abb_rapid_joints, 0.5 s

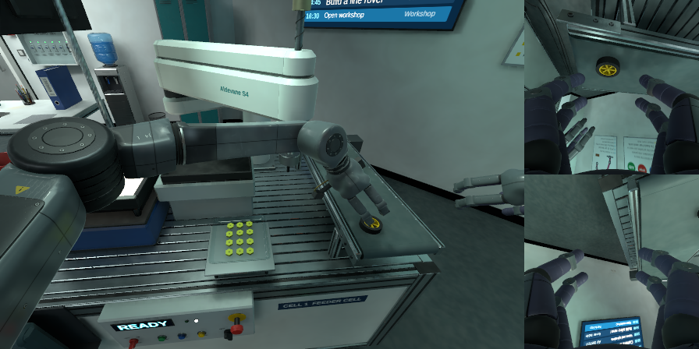R joints 47 128 -58 112 -74 40 99, 509 -617 147, 59 -18 -79, 28 96 0, 87, tips 22 -54 176, 22 53 176, -22 53 176, -22 -53 176. L joints 102 4 -104 74 -63 45 71, 573 -333 105, 10 -60 -79, 99 17 -1, 88, tips 22 54 176, 22 -53 176, -22 -53 176, -22 53 176. Torso joints 667. Camera 138 -8 526, 81 -7 -57, -9 -100 0
T_ROB_R: MoveAbsJ [47.3,127.8,-57.9,112.0,-73.7,39.9,98.5], vmax, fine, tool0;
T_ROB_R: g_MoveTo 87.4;
T_ROB_R: Set_thumb [22.1,-53.8,176.0];
T_ROB_R: Set_index [22.1,52.8,176.2];
T_ROB_R: Set_middle [-22.1,53.1,176.0];
T_ROB_R: Set_ring [-22.1,-53.5,176.1];
T_ROB_L: MoveAbsJ [101.8,4.2,-104.0,74.2,-63.3,44.9,71.4], vmax, fine, tool0;
T_ROB_L: g_MoveTo 87.6;
T_ROB_L: Set_thumb [22.1,53.9,176.1];
T_ROB_L: Set_index [22.1,-52.9,176.1];
T_ROB_L: Set_middle [-22.1,-53.4,175.9];
T_ROB_L: Set_ring [-22.1,53.4,175.8];
Set_torso [666.7];

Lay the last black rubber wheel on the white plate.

T_ROB_R: MoveAbsJ [47.3,127.8,-57.9,112.0,-73.6,39.9,98.5], vmax, fine, tool0;
T_ROB_R: g_MoveTo 87.5;
T_ROB_R: Set_thumb [22.1,-54.0,176.0];
T_ROB_R: Set_index [22.1,53.1,176.2];
T_ROB_R: Set_middle [-22.1,53.4,176.0];
T_ROB_R: Set_ring [-22.1,-53.8,176.1];
T_ROB_L: MoveAbsJ [100.5,-2.6,-103.4,67.4,-62.9,44.8,71.0], vmax, fine, tool0;
T_ROB_L: g_MoveTo 87.7;
T_ROB_L: Set_thumb [22.1,54.1,176.1];
T_ROB_L: Set_index [22.1,-53.2,176.1];
T_ROB_L: Set_middle [-22.1,-53.1,176.5];
T_ROB_L: Set_ring [-22.1,53.2,176.5];
